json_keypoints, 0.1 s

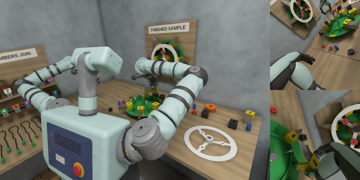R 574 -68 995, 4 -26 -96, 99 14 0, 28, tips 13 19 104, 20 59 106, 6 59 105. L 468 369 1019, -1 -1 -100, -82 57 0, 81, tips 13 10 103, 20 -90 104, 6 -89 105. Base. Camera -178 -394 1363, 77 49 -41, 49 -87 -11
{"right": {"points": [570.2, -36.4, 1110.2, 550.7, -71.4, 994.6, 598.0, -64.8, 994.5], "thumb": [13.3, 18.9, 104.4], "index": [19.6, 59.2, 105.7], "middle": [6.0, 59.3, 105.0]}, "left": {"points": [469.2, 369.4, 1138.7, 427.2, 397.6, 1018.9, 509.5, 339.8, 1018.6], "thumb": [12.6, 10.2, 103.0], "index": [20.2, -89.6, 104.1], "middle": [5.5, -89.4, 105.1]}, "base": [0.0, 0.0, 0.000]}

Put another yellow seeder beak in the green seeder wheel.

{"right": {"points": [564.5, 15.0, 1118.8, 548.3, -16.4, 1003.0, 581.2, -15.9, 1002.9], "thumb": [15.9, 50.6, 92.4], "index": [17.7, 41.4, 100.5], "middle": [5.0, 43.4, 99.1]}, "left": {"points": [469.2, 369.5, 1138.8, 427.2, 397.8, 1018.9, 509.5, 339.9, 1018.6], "thumb": [12.7, 10.3, 102.8], "index": [20.1, -89.7, 104.5], "middle": [5.5, -89.3, 105.0]}}
